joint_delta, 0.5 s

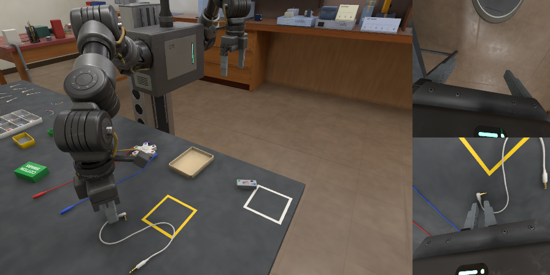R joints -52 142 -20 58 -11 61 -116, 527 -697 22, 0 0 -100, 90 -44 0, 14. L joints 150 -15 -130 87 -28 60 -154, 451 -72 173, 0 0 -100, 0 100 0, 110. Torso joints 559. Camera 900 -854 440, -50 68 -54, 81 59 0

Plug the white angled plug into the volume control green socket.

R496493505506504488501500
